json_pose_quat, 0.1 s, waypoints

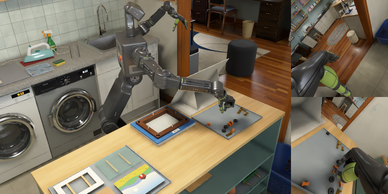R 428 -594 115, 1 0 -100, 91 42 1, 3, tips 15 33 124, 16 60 125, 6 43 74, -10 40 66, -21 39 59. L 509 337 330, 0 0 -100, -100 0 0, 96, tips 15 12 123, 21 -106 124, 4 -106 125, -13 -107 122, -28 -104 102. Base. Camera -333 -1862 1061, 19 84 -50, 96 -26 -6
{"right": {"position": [0.428, -0.594, 0.115], "rotation": [0.003, 0.538, 0.843, 0.003], "gripper": 0.003, "thumb": [0.015, 0.033, 0.124], "index": [0.016, 0.060, 0.125], "middle": [0.006, 0.043, 0.074], "ring": [-0.010, 0.040, 0.066], "little": [-0.021, 0.039, 0.059]}, "left": {"position": [0.509, 0.337, 0.330], "rotation": [0.001, 0.707, -0.707, -0.001], "gripper": 0.096, "thumb": [0.015, 0.012, 0.123], "index": [0.021, -0.106, 0.124], "middle": [0.004, -0.106, 0.125], "ring": [-0.013, -0.107, 0.122], "little": [-0.028, -0.104, 0.102]}, "base": [0.000, 0.000, 0.000]}

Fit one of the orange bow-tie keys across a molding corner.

{"right": {"position": [0.473, -0.602, 0.091], "rotation": [0.003, 0.595, 0.804, -0.002], "gripper": 0.004, "index": [0.015, 0.061, 0.125], "ring": [-0.010, 0.040, 0.065], "little": [-0.021, 0.039, 0.060]}, "left": {"position": [0.508, 0.337, 0.331], "rotation": [0.001, 0.707, -0.707, 0.000]}}
